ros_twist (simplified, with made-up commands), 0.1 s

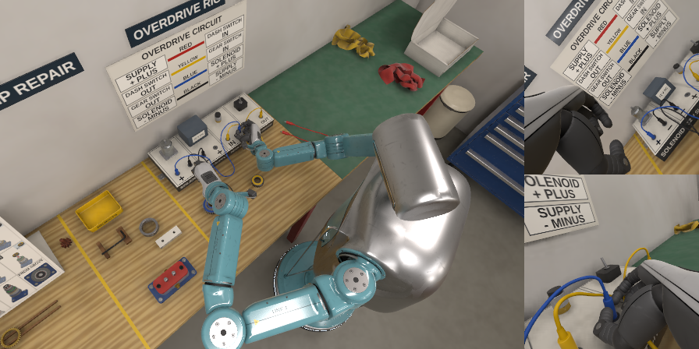R 652 -189 51, 88 1 -47, 9 -98 15, 2, tips 21 34 105, 18 59 106, 7 44 69. L 550 168 267, 37 -5 -93, -83 42 -36, 13, tips 17 -27 106, 17 -66 108, 7 -44 74. Base. Camera 217 484 1141, 19 -44 -88, -85 -52 8

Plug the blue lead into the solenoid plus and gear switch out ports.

right_twist: {linear: {x: 0.000, y: 0.000, z: 0.000}, angular: {x: 0.00, y: 0.00, z: 0.00}}
right_gripper: {position: 0.015}
right_thumb: {thumb_x: -0.018, thumb_y: -0.014, thumb_z: -0.001}
right_index: {index_x: -0.001, index_y: 0.019, index_z: -0.007}
right_middle: {middle_x: 0.000, middle_y: 0.000, middle_z: 0.000}
left_twist: {linear: {x: 0.000, y: 0.000, z: 0.000}, angular: {x: 0.00, y: 0.00, z: 0.00}}
left_gripper: {position: 0.013}
left_thumb: {thumb_x: 0.000, thumb_y: 0.000, thumb_z: 0.000}
left_index: {index_x: 0.000, index_y: 0.000, index_z: 0.000}
left_middle: {middle_x: 0.000, middle_y: 0.000, middle_z: 0.000}
cmd_vel: {linear: {x: 0.000, y: 0.000}, angular: {z: 0.00}}
